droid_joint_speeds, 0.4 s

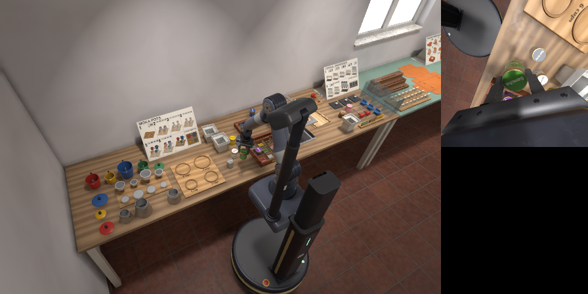R joints -7 35 107 1 38 51, 427 45 197, 1 1 -100, 71 71 1, 49. Torso joints 589. Base. Camera -594 764 1510, 62 -33 -72, -46 -89 1

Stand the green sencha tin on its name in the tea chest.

[0.62, 0.10, -0.24, 0.01, 0.13, -0.63, 0.65, 0.000, 0.000, 0.000, 0.000]
